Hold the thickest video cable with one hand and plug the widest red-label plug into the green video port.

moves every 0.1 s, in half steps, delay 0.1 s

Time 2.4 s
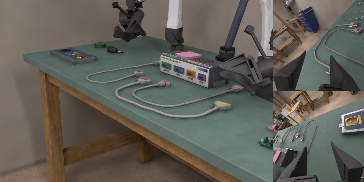C519 R484585698469555422424535555075 L562584539409542502530561574075

hold
R499502494502494504500 L498502496496504500500
R500506485506484508500 L495502494488510497495
R501510464511468519500 L489506490478518495500
R506512442518450529500 L483508488467528491491
R511514420524432542500 L478514486456538487500
R518518406528418551500 L476518482447548485495
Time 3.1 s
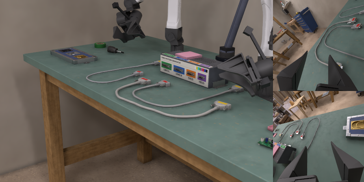C519 R485586693476556421414526544075 L560585538410544506537567564066

R522522395530408554500 L474522481440552484500
R524522391533404555500 L473524480437556483496
R527524388533404557500 L474526481437556483500
R530526384533404557500 L475526481437556483495
R532528384532404558500 L475528479437556483500
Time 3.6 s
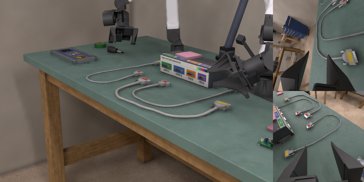C519 R489590671503568427403485482075 L555589534420558516560579513057

R529530383533402557500 L475530474434556482496
R529530383533402555500 L477530473435556484500
R530530384533402555500 L478532473435556484495
R533530385533402555500 L478532473435554484500
R533528385534402555500 L477532473433554485496
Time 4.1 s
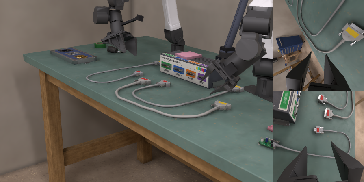C519 R496596646513587452451464421075 L550596530435574514561563452043

R534530385534402555500 L480534476435554484500
R538534383533402555500 L484536479435556484495
R540534391531408552500 L486532480438552485500
R536532402528416546500 L490530483443548487500
R528526418524434537500 L494524487455538488500
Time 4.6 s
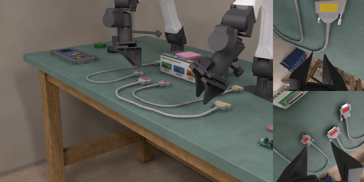C519 R502603621498598479529481406075 L546603525447585500538523411034

R524522438517450527500 L495516489466528494500
R516516459512468516500 L495506494477518498500
hold
hold
hold
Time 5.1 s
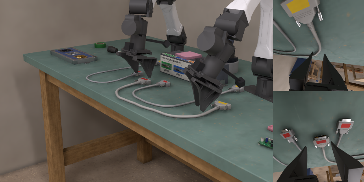C519 R507606609484598488560500420075 L545607523451587490520500402034

R500504496502498504500 L499500498
R500504491498500505500 L494508492498504501500
R503506488493502508500 L488520488500506500500
R506526489494502507500 L485536492501508497500
R509544496500502504500 L484544499503508496500
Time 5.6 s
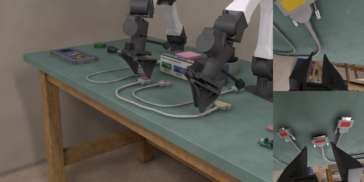C519 R507607607482597486560500420075 L544609522451587491518500402034

R506540499 L486536498502504499500
R501530497501500502500 L487526500502502499500
R503524501
R504522503
hold
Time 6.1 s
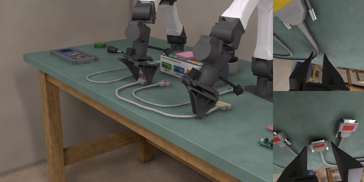C519 R507612606480597484560500420075 L543613522452587492517501401034

R503518507504500500460 L492518502500500500466
R503516507504500500460
R503514505504500500460 L494518505502502499500
R504512503504500500460
R504512503503500501490
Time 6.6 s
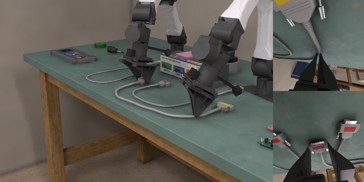C519 R507612606480597485560500420053 L542613522451587492517500401008

R504512503503500501490
R502512504504500500490
hold
hold
R504512503
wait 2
R503490501501500502500 L496498502500502500500
R503472501497500504500 L491482500498504501500
R509464515499502503500 L491472504496506502500
R516458530498502501500 L487466510497510504500
R525454548496504502500 L486464518497514504500
R532456558495504503500 L484466527498518505500
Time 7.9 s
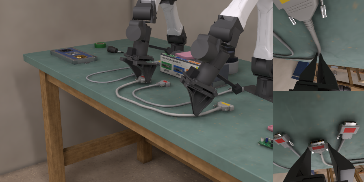C519 R508610609480597486560501420053 L542611523452587493515500401008

R538464568495506503500 L487476537497522504500
R541478574495506503500 L490488540499524503500
R540488567497506504500 L494496538501522502500
R536494554 L498500534503518501500
R527494534497504504500 L501500526502512499500
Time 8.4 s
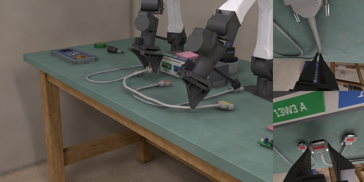C519 R516605623479597486557500418053 L540608529451587499501499400008

R518494520 L501498517500508500500
L501498513500506500500
hold
hold
hold
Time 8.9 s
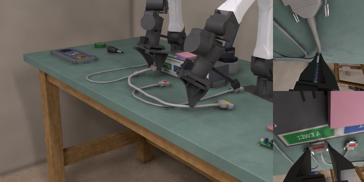C519 R520606628479597487555501417053 L540609532451587502496500400008

R515492508496500502500
R531492519496500500500
R533492522
R524492518
R517494512
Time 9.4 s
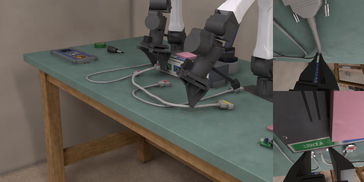C519 R524605631479597486556500417053 L540609532451587502496500400008

R513496509
hold
hold
hold
R537502547516498488500
R571508586532494474500
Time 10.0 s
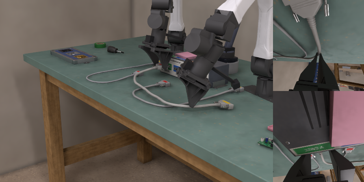C519 R526605631479596484555499417053 L540609532451587502496500400008

R607508640555492457500
R649500695579490437500
R701472770614492409500
R736436829644494388500
R735430827644494388500
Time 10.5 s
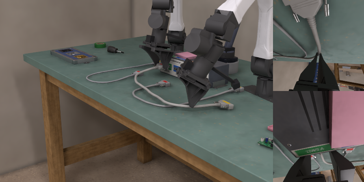C519 R528606633482597485556498417053 L540609532451587502496500400008

R714440802632494401500
R662478733600494427500
R601504654566494456500
R546512574534498482500
R495504504504502505500
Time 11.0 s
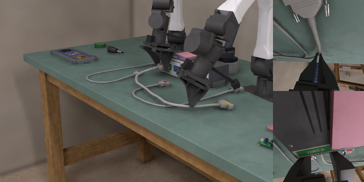C519 R529606633483597485556498417053 L540609532451587502496500400008

R467492467488506517500
R448480440476508524500
R450476435473508523500
hold
hold
hold
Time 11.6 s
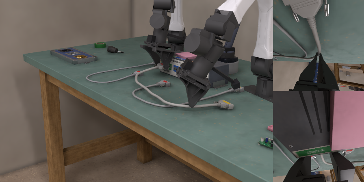C519 R526605632477596485555500416053 L540609532451587502496500400008

R478488468487502510500 L500510504502502499500
R501498493498500501522 L499522503
R504500500501500497500 L497528504
L497530504502502499517
L499522503
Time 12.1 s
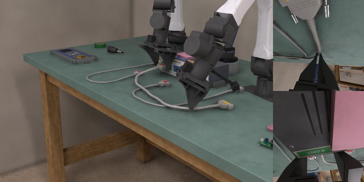C519 R527605633479597486555500417075 L540611533452587503495501400008

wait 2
R498498496498500501500 L502506504
R490486493497500504500 L503488496498500501500
R481470493495500504500 L505468491497500504500
R479452492 L509448491
R475434494495496503500 L514432491496500506520
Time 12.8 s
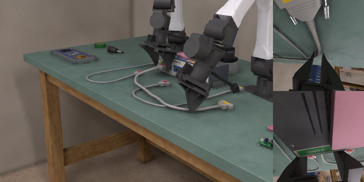C519 R527604633478597485556500417075 L540612532452588503496501400025

R465420501493486503500 L516418492
R452412516494474505500 L522410494498500505540
R438408533494462505500 L524408495
R429412546494452505500 L527410496499500503540
R429420551492448506500 L526418499499500503535
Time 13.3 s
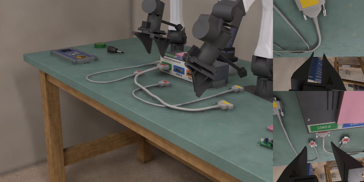C519 R520592634478596482563500423075 L544599531451587502496500400029

R435430550492450506500 L522426499
R450442539494460505500 L515440500
R464456528495472504500 L511454499
R479470516
hold
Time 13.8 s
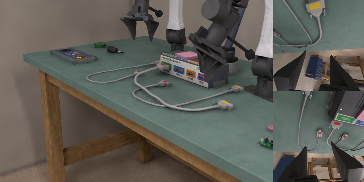C519 R506579644484595472586500450075 L549584531451587502497500400075

L499486498497502504500
hold
L499488498
hold
hold
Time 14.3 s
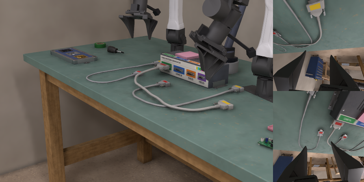C519 R505578645484595472588500452075 L550583531451587502496500400075

hold
hold
hold
hold
hold
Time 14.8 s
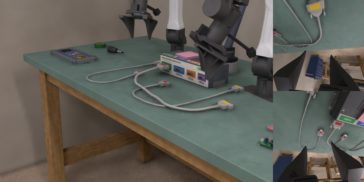C519 R505578645484595472588500452075 L550583531451587502496500400075

done
